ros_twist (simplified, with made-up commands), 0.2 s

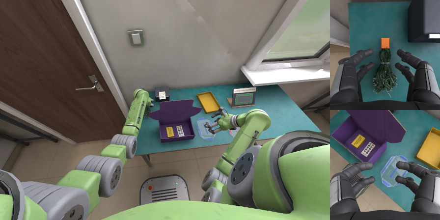R 409 -324 178, 44 37 -82, 64 -77 0, 46, tips 18 -31 131, 18 31 131, -18 31 131, -18 -31 131. L 695 67 48, 44 -3 -90, -6 -100 0, 52, tips 18 34 147, 18 -34 147, -18 -34 147, -18 34 147. Base. Camera 105 -10 810, 56 -7 -83, -12 -99 0

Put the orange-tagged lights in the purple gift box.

right_twist: {linear: {x: 0.000, y: 0.000, z: 0.000}, angular: {x: 0.00, y: 0.00, z: 0.00}}
right_gripper: {position: 0.046}
right_thumb: {thumb_x: 0.000, thumb_y: 0.000, thumb_z: 0.000}
right_index: {index_x: 0.000, index_y: 0.000, index_z: 0.000}
right_middle: {middle_x: 0.000, middle_y: 0.000, middle_z: 0.000}
right_ring: {ring_x: 0.000, ring_y: 0.000, ring_z: 0.000}
left_twist: {linear: {x: 0.010, y: 0.001, z: -0.067}, angular: {x: 0.02, y: -0.01, z: 0.04}}
left_gripper: {position: 0.052}
left_thumb: {thumb_x: 0.000, thumb_y: 0.000, thumb_z: 0.000}
left_index: {index_x: 0.000, index_y: 0.000, index_z: 0.000}
left_middle: {middle_x: 0.000, middle_y: 0.000, middle_z: 0.000}
left_ring: {ring_x: 0.000, ring_y: 0.000, ring_z: 0.000}
cmd_vel: {linear: {x: 0.000, y: 0.000}, angular: {z: 0.00}}
